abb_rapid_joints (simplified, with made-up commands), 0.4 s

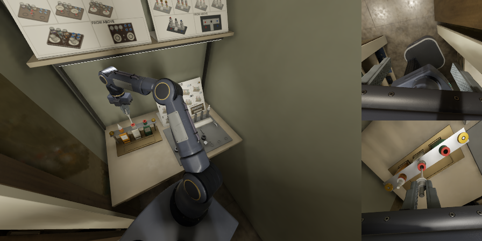R joints 4 51 27 50 -40 89 68, 621 -198 277, -1 0 -100, -77 -64 1, 14. L joints 6 -33 -12 112 -26 94 35, 169 386 390, 0 0 -100, 82 -57 0, 110. Torso joints 587. Base. Head -45 48. Camera 27 -55 779, 47 -47 -75, -71 -70 0
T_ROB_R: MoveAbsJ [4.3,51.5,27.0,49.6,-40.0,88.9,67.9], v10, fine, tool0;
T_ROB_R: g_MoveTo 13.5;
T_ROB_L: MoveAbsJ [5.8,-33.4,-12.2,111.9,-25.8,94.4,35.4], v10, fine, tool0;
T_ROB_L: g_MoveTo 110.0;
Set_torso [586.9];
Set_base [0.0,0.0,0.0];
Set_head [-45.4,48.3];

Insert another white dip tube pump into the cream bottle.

T_ROB_R: MoveAbsJ [6.5,53.3,25.6,55.0,-40.3,81.8,69.3], v150, fine, tool0;
T_ROB_R: g_MoveTo 0.3;
Set_base [0.0,-0.1,0.0];
